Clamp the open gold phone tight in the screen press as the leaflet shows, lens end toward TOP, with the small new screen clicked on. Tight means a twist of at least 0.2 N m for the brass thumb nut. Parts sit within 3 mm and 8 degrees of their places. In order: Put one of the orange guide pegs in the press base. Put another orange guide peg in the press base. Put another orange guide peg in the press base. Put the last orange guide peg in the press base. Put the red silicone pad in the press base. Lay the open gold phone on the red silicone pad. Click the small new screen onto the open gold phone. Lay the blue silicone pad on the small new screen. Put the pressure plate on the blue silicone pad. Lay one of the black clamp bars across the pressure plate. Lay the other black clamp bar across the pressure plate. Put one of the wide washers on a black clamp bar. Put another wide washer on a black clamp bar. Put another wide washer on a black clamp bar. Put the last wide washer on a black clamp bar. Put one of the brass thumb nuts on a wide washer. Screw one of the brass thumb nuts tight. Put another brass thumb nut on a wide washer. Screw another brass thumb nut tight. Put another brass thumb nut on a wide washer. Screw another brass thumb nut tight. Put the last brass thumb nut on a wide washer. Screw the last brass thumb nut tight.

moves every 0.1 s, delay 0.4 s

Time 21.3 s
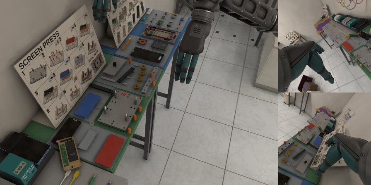C547 R474632481500600499463499407096t515488623i521606624m504606625r487607622e510607587 L540628394500600500537500593096t515512623i521394624m504394625r487393622e632613434

hold
Lm500502500
Li498500500m500519499r500511501
Li496500500m500544485r500542494
Li495500500m502556462r502564467
Li496500500m502543456r503553448
Lm502519467r503526454
Lm501505486r501503475
Lm500501493r500500492
Lt500499500i500504501m500500495r500500496
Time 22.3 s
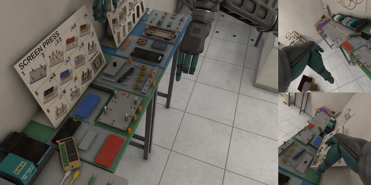C547 R474633481500600500463499407096t515488623i521606624m504606625r487607622e510607587 L540628394500600500537500593077t515512623i517395624m505446601r488448605e632613434

R503503500 L511506506500501500500t500496501i500507502
R503504501 L529515514t500485504i500516504m500500497r500500497e537507498
R503503501 L533518515500501500500t500497501i499500500m500501500r500500499e540505497
L518510508m500500501
L502502503i500492498m500500501r500500501
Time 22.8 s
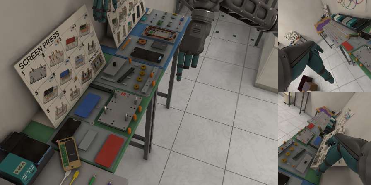C547 R474633481500600500463499407096t515488623i521606624m504606625r487607622e510607587 L540628394500600500537500593070t515511623i515397624m506456575r490460567e632613434

hold
hold
hold
R509520500 L518509508500502500500t500496500i500505500
R519540501 L537519517t500495500
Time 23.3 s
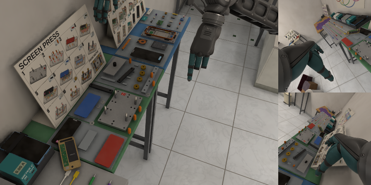C547 R475633481500600500463499407096t515488623i521606624m504606625r487607622e511607587 L549633399500600500538500592065t515507625i515398625m506456574r490460566e644615434

R530550503 L550526523501503499500i500505500
R531546504 L547525523500503500500t500491500i500505500
R533542505500500500500 L546524522500503500500t500496500i500506500
R538539508 L547525522t500491500i500511500e557495518
R542534510 L547525522501502500500t500496500i500506500e556489517
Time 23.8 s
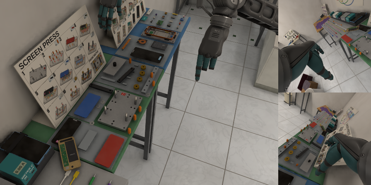C547 R480644481500600500462500407096t515488623i521606624m504606625r487607622e516608588 L559638403500600500540500592059t515503625i515403625m506456574r490460566e652617436

R545529511 L546525522501503500500t501482500i501517500m500500497r500499498
R548524513e527483513 L547524522500503500500t500493500i500505500m501500500r500499500
R549520514e511477517 L546524522500502500500t500490500i500509500m500500501
R549516516e507475517 L545524523500502500500t499499500i499504500r500500501
R548512515e514478513 L546524523500503500500t499493500i499510500
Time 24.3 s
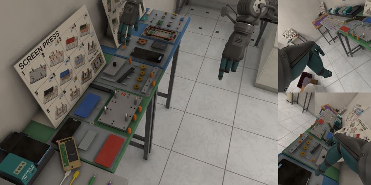C547 R499664485500600500462500407096t515488623i521606624m504606625r487607622e534607593 L582650415500600500545500590044t515494625i515414625m506456574r490460566e681617446

R532506510e512486507 L547525522t500492500i500505500
R512502504 L543523520501502500500t500496500i500505500
L526515513501502500500t500495500
L510505505t501491498i501511498m500500499r500500499
Lt500498500i500502500r500501500
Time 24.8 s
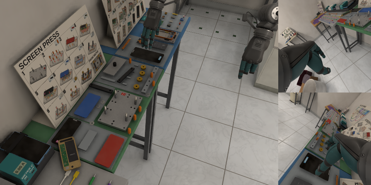C547 R524673493500600500462500407096t515488623i521606624m504606625r487607622e545596600 L606663427500600499549500587025t515482625i515427626m506457575r490459566e707603456

L499500500i500499500
hold
Lt500501500 B501500496
L500500500m500500501 B504500490
B507500481
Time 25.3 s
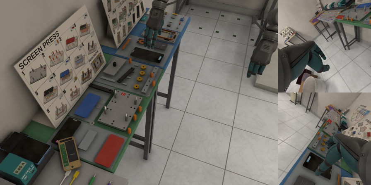C547 R524673493500600500462500407096t515488623i521606624m504606625r487607622e546595601 L616668432500600500551500586013t516474624i516434625m506457574r490460566e716593458

B510500473
B513500465
B517501459
B520502452
B523502445
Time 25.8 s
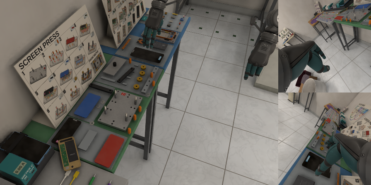C547 R523673494500600500459500409096t515488623i521606624m504606625r487607622e548595601 L612668429500600500554500584017t515476624i515431625m506457575r490460566e714593454

B525503438
B528505433
B531508428
B533510424
B535512420
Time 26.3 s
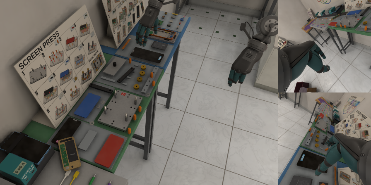C547 R516673498500600499444500417096t515488623i521606624m504606625r487607622e558595599 L593668419500600500567500574017t515476624i515430625m506457575r490460566e699593428

B536514417
B536517415
B536520413
B536523412
B535525411
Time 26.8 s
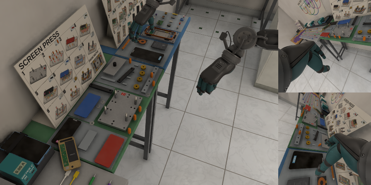C547 R510673502500600499424500435096t515488623i521606624m504606625r487607622e576595589 L563668406500600500584500554017t515476624i515430625m506457575r490460566e669593388

B532527412
B529528413
B527529415
B525530418
B521530421
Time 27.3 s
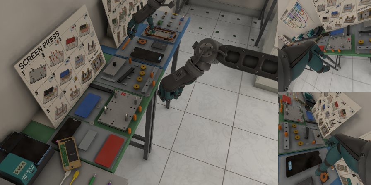C547 R509673505500600499408500462096t515488623i521606624m504606625r487607622e598595568 L529668396500600500597500525017t515476624i515430625m506457575r490460566e624593348

B518528425
B515526430
B512525436
B510523441
B508520447
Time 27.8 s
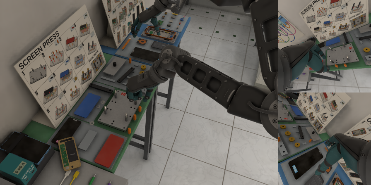C547 R515673505500600499400500490096t515488623i521606624m504606625r487607622e618595539 L503668395500600500600500495017t515476624i515430625m506457575r490460566e577593321

B506517454
B504514461
B503512468
B502509476
B501506484
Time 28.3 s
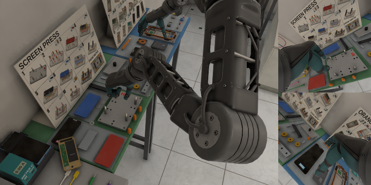C547 R522673503499600500401500512096t515488623i521606624m504606625r487607622e631595513 L486668399500600500597500474017t515476624i515430625m506457575r490460566e542593310

hold
hold
hold
hold
hold
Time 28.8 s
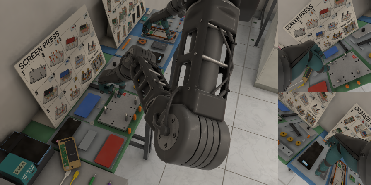C547 R526673502500600500402500521096t515488623i521606624m504606625r487607622e636595500 L481668402500600500594500465017t515476624i515430625m506457575r490460566e526593308

R500501500 L500501500
R500506500e500506500 L500506500e500506500
R500513500e500513500 L500513500e500513500
R500516500e500517500 L500516500e500517500
R500512500e500513500 L500512500e500513500
L500506500
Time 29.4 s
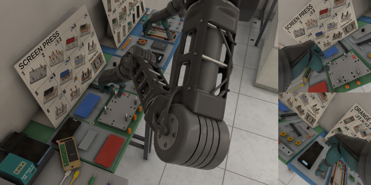C547 R526673502500600500402500521096t515488623i521606624m504606625r487607622e636595500 L481668402500600500594500465017t515476624i515430625m506457575r490460566e525593308

hold
hold
R500501500
hold
R501500502
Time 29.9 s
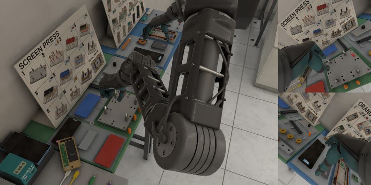C547 R526679502500600500402500521096t515488623i521606624m504606625r487607622e636601500 L481674402500600500594500465017t515476624i515430625m506457575r490460566e525599308

R504500506
R507500511
R508500513e505492506
R508501513e504494486
R508501513e499499452
R510501514e491501427
